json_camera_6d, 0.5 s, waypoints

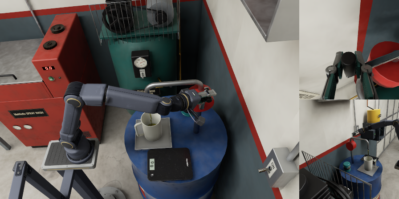R 240 -15 890, 84 -17 52, -31 63 71, 21. Camera 1073, -9 -66 -75
{"arm": {"position": [0.240, -0.015, 0.890], "rotation": [0.447, 0.757, -0.476, -0.312, 0.631, 0.711], "gripper": 0.021}}

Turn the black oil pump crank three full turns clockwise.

{"arm": {"position": [0.366, 0.055, 0.972], "rotation": [0.411, 0.807, -0.423, -0.456, 0.585, 0.671], "gripper": 0.012}}
